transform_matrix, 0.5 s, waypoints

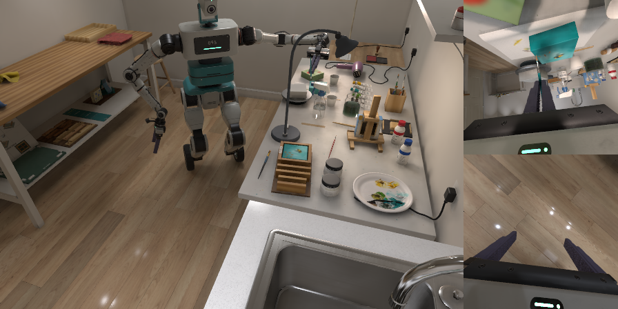R 49 -427 345, 0 -34 -94, -100 0 0, 128. L 308 551 867, 69 -58 -44, 64 77 0, 6. Base. Camera 1988 -335 1651, -78 18 -60, 24 97 -2
right matrix: 0.004 -1.000 0.002 0.049 -0.940 -0.005 -0.341 -0.427 0.341 0.000 -0.940 0.345; gripper: 0.128
left matrix: -0.336 0.644 0.688 0.308 0.287 0.765 -0.576 0.551 -0.897 0.004 -0.441 0.867; gripper: 0.006
base: 0.000 0.000 0.000

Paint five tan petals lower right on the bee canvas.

left matrix: -0.336 0.645 0.686 0.304 0.287 0.764 -0.578 0.553 -0.897 0.003 -0.442 0.862; gripper: 0.000
